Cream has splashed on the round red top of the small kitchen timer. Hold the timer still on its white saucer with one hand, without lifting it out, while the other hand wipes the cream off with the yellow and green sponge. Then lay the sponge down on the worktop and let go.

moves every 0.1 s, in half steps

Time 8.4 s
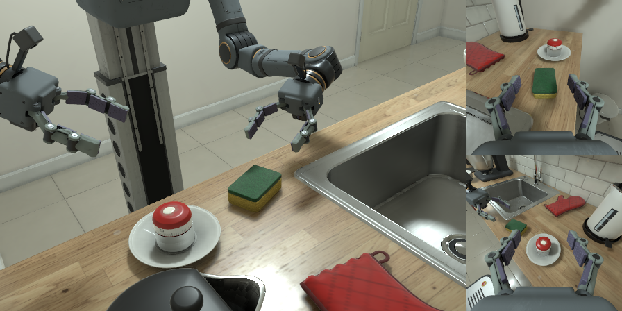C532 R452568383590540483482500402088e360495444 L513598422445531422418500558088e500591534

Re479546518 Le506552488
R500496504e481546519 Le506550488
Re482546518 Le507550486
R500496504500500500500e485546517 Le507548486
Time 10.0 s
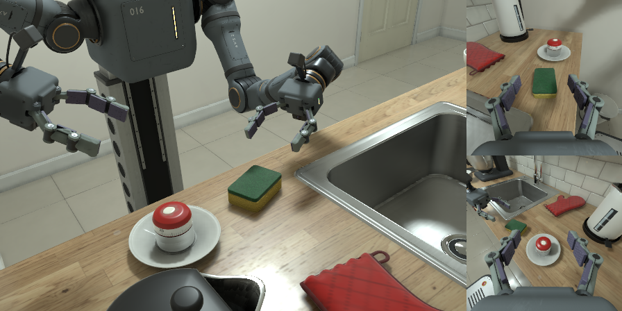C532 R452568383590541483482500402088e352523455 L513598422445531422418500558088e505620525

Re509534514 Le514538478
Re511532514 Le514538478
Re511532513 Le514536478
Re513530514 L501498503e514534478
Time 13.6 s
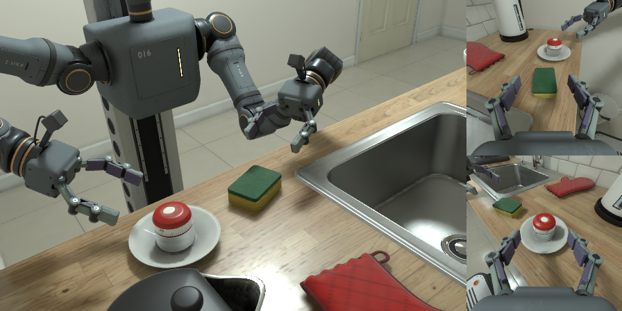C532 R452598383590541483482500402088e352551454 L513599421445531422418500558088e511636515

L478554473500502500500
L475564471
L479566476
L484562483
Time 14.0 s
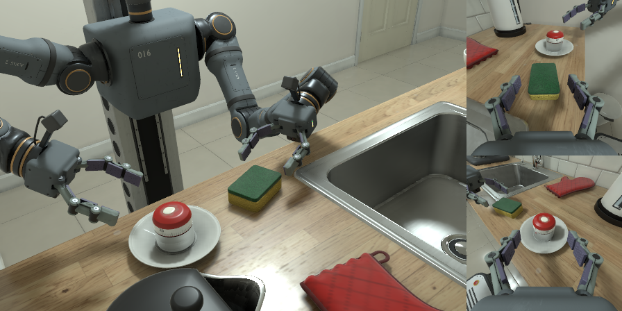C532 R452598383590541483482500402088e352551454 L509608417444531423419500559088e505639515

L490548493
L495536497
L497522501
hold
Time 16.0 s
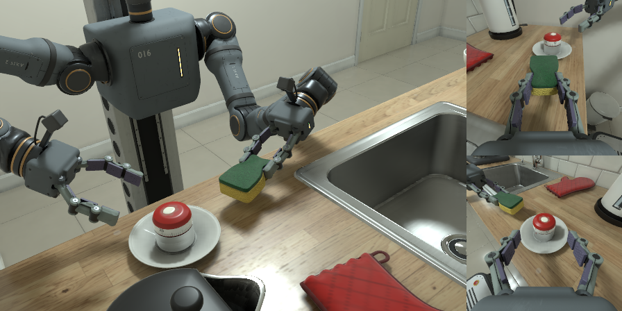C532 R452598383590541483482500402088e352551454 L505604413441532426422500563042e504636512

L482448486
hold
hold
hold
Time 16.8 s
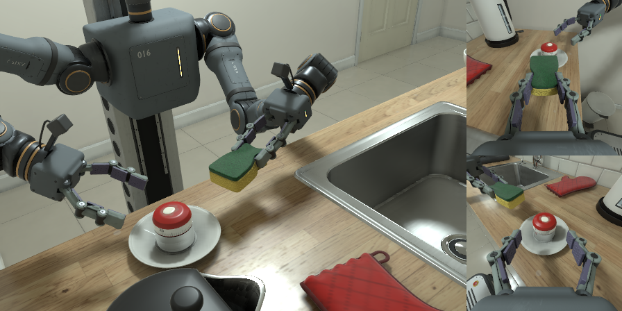C532 R454601383590540484482500402081e355549453 L503598411438533429425500566042e505629507

R565562491 L455458456504516497500
R568558490 L440462442504516497500
R563548492 L429466434504514497500
R550534495 L422474428502514496500
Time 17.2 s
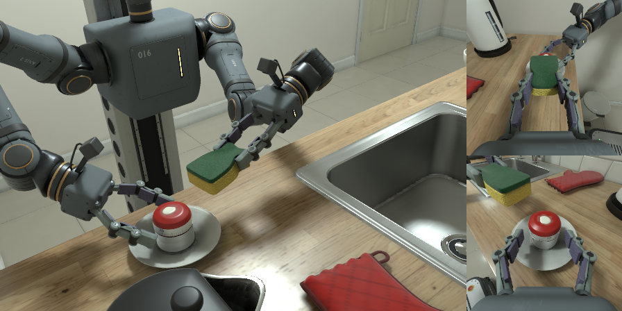C532 R464610381590541484482500402078e371544448 L494592402432535436431500573042e504619500

R538522497498500499475 L422480428502514496500
R523510499 L425490432502514496500
R512504502 L431498437502514496500
L444510448502514496500
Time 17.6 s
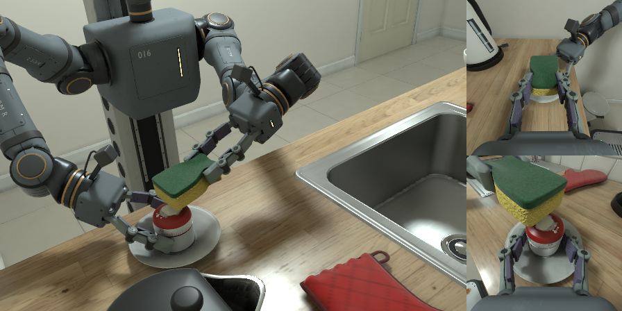C532 R468612380590540484482500402062e379543446 L482591391428538442437500578042e501605495

L455518461502514496500
L474526477501510498500
L487528491
L497530501
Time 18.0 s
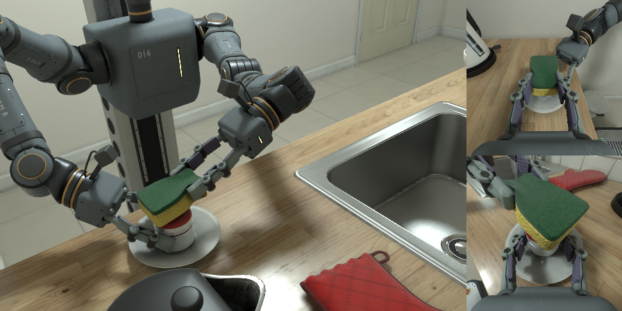C532 R468612380590540484482500402061e379543446 L478595386425539447442500581042e501595493

L502526505
L502518505
hold
hold
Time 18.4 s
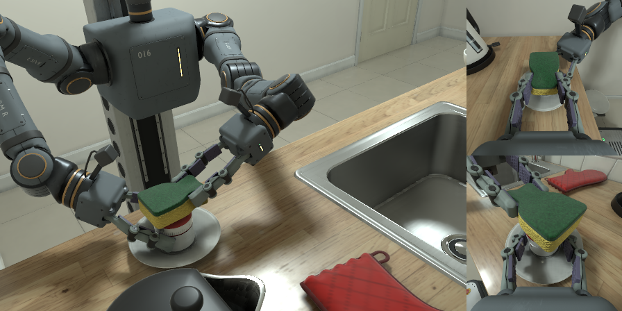C532 R468612380590540483482500402061e379543446 L478598386425539446442500581042e500597493

hold
hold
hold
L509504496502490505500
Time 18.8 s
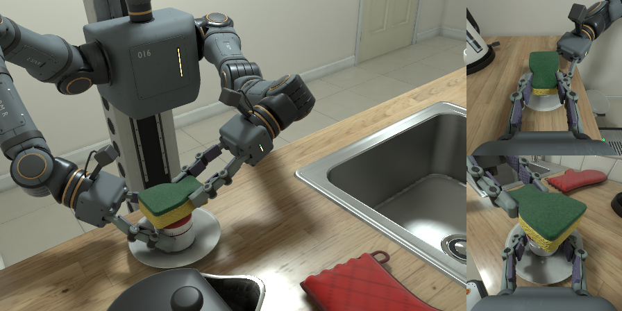C532 R468612380590540483482500402061e379543446 L478598386425539446442500581042e500597493

L518506487504482509500
L512506481505482507500
L498504483505490503500
L478500495501504494500
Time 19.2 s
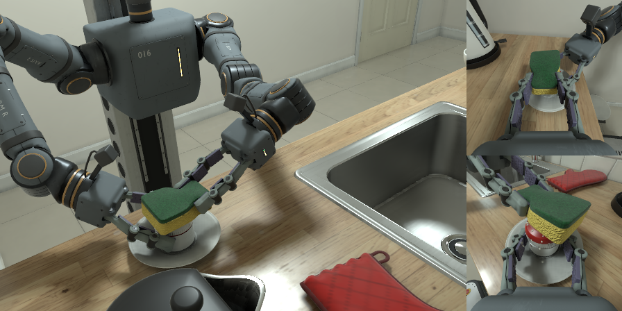C532 R468612380590540483482500402061e379543446 L479599383428537442436496577042e500598493

L467498512497516489500
L466498530490526488500
L476500542487530491500
L492502541488524498500
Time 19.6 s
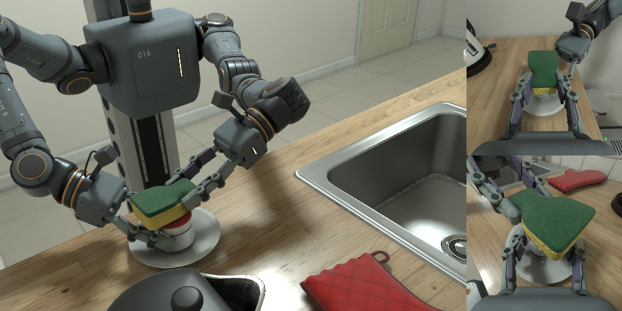C532 R468612380590540484482500402061e379543446 L475598386423539449445503584042e500595493

L509502534492512503500
L523500516498498508500
L530500500504484509500
L530498482511476510500
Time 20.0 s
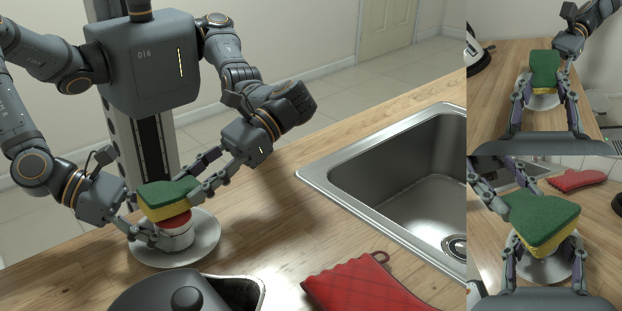C532 R468612380590540484482500402061e379543446 L478599388422536448445502583042e501600494

L524500472513472509500
L511500474519476516500
L500500482522484523500
L493500492525488529500
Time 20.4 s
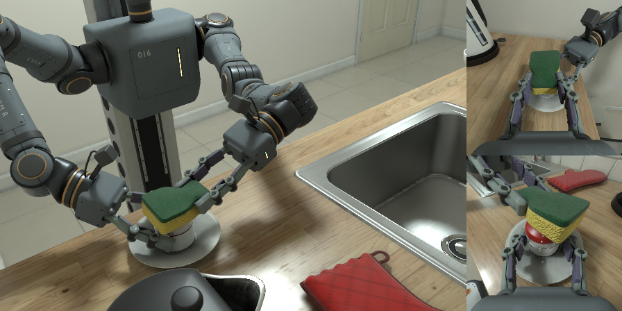C532 R468612380590540483482500402061e379543446 L480599384426534443436488576042e501599493

L489500499526490532500
L490494502525490529500
L490488502525490526500
L492484503527488509500
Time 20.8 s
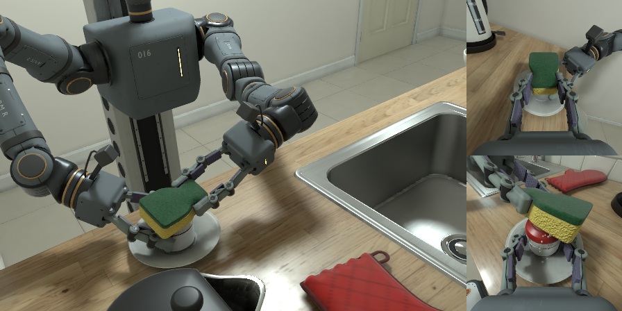C532 R468612380590540483482500402061e379543446 L479598383424531443435468569042e501597493

L493480505527486491500
L498474512527490474500
L505472521523496465500
L507474522510504463500
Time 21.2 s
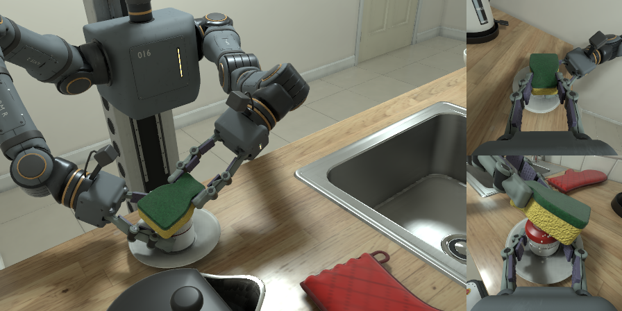C532 R468612380590540484482500402061e379543446 L478595384431547445428468562042e500592492

L505480521496512464500
L499490515481520468500
L494498512471526474500
L490500511468530474500
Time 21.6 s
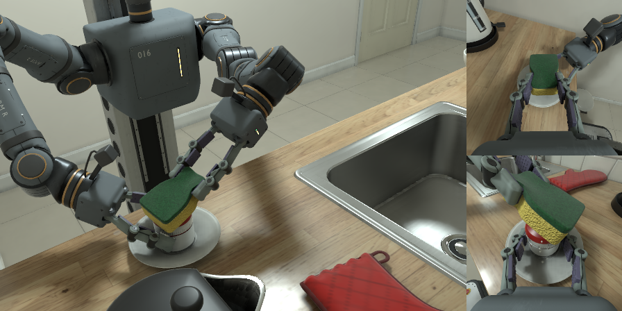C532 R468612380590540484482500402061e379543446 L478594386434553447431486571042e499587492

L490498511470532475500
L494496512473530475500
L496494516473530475500
L500494518471530474500
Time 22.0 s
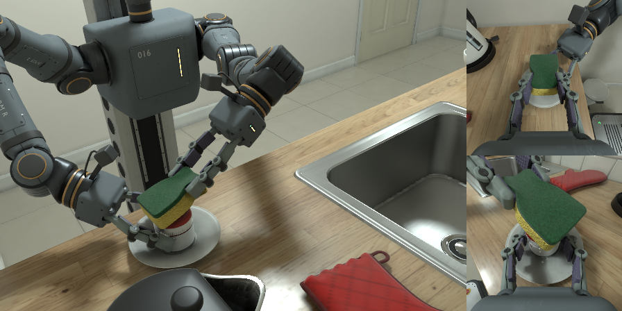C532 R468612380590540484482500402061e379543446 L477593387433554449443506582042e499586492

L499496515468532474500
L494502512465532480500
L489506508464530486500
L487514504464526499500
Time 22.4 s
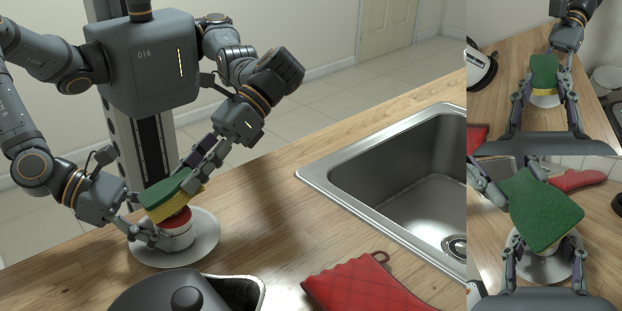C532 R468612380590540484482500402061e379543446 L476594388430553451459526587042e499587492

L486518502466520514500
L492522503470514527500
L500520504475508535500
L503520506492500532500
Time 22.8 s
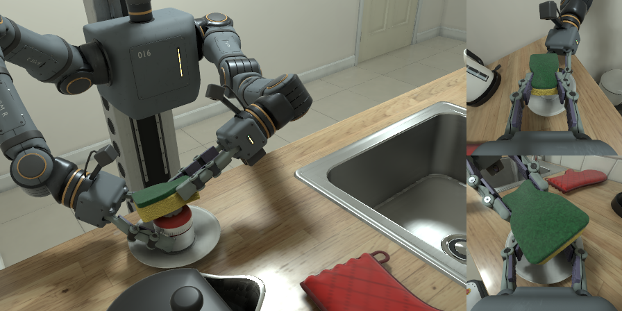C532 R468612380590540484482500402061e379543446 L475597387421535450461535585042e500595493

L504518509509494525500
L502514510524492519500
L502506513535490516500
L503502515539488516500
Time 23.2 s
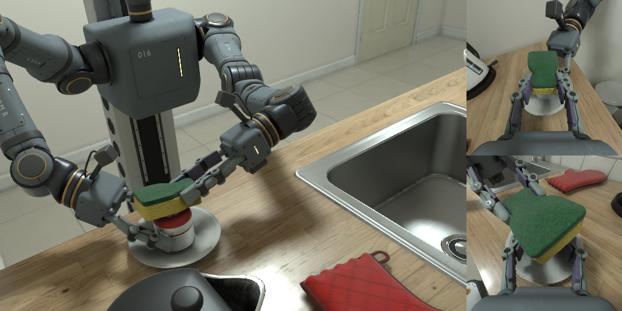C532 R468612380590540484482500402061e379543446 L476599388420532450455521587042e501599493

L507498517540486514500
L516498508533480515500
L523498494525474513500
L526500480519470512500
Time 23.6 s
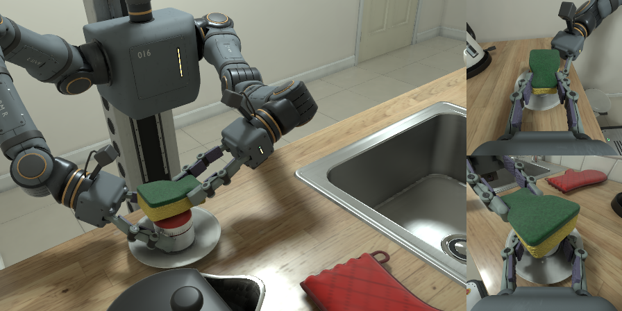C532 R468612380590540484482500402061e379543446 L478599388422535448445502583042e501601494

L523498469516470508500
L508500468514478503500
L493498474510488498500
L475496492502502492500
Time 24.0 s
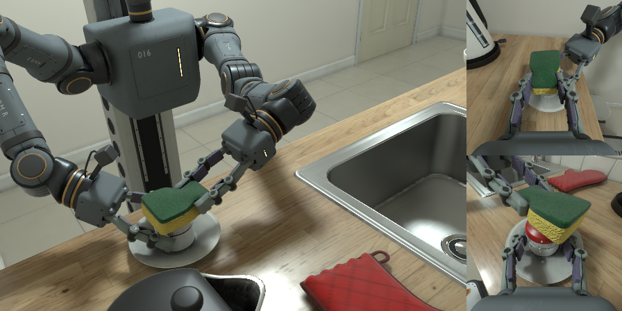C532 R468612380590540483482500402061e379543446 L479599383427537442436495577042e501598493

L465496511497516489500
L466498530490526488500
L476500542487530491500
L493502544488524496500
